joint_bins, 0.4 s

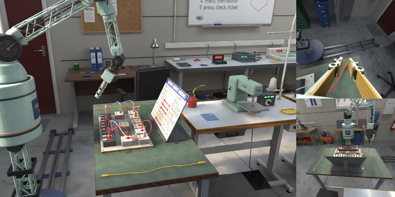R joints -28 59 110 46 40 7, 504 424 938, -47 28 -84, 40 91 7, 27. Torso joints 346. Base. Camera 489 -1459 1556, 20 92 -34, 98 -21 0

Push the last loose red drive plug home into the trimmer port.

140 153 115 163 148 132 39 128 128 128 128
